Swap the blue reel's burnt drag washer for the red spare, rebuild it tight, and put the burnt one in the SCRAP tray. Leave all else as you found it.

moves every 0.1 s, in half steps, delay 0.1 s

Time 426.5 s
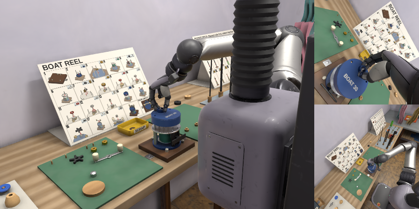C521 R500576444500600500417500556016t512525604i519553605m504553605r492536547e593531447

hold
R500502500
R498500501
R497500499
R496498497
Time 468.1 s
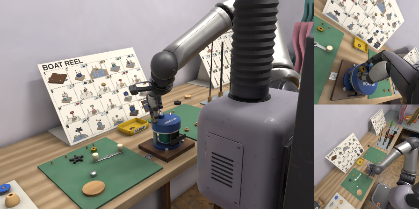C521 R495580436501600500465500594013t513522604i513558606m506537559r492534555e569504435

R498500501501372502500
R496498497501372502500m500500502
R497498499501376502500
R497498499501380502500
R497498499501382502500m500500501
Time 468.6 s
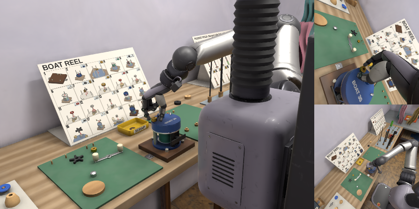C521 R495580436501600500404501526014t513521604i513558606m506537561r492534556e590524446

R497498499501382502500
R497498499501378502500
R497500499501374502500
R496500497498372501500
R497498495498370501500e406508527
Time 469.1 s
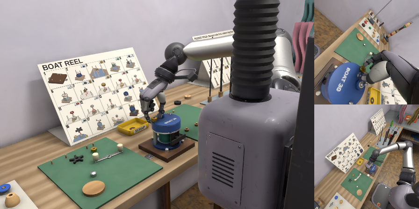C521 R495580437501600501419501441014t513521604i513558606m506537562r492534556e585533451

R497498495498370501500
R498498496498370501500t499500501
R500500496500372500500
R500500496500372500500t499500500
R501498497500372500500
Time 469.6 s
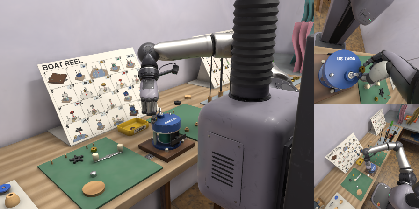C521 R494580436500600500504500400014t513521605i513558606m506537562r492534556e564533455

R501498497500372500500
R501498497500372500500e425466471
R501498497502376499500e437454464
R501498497502410499500
R501498497
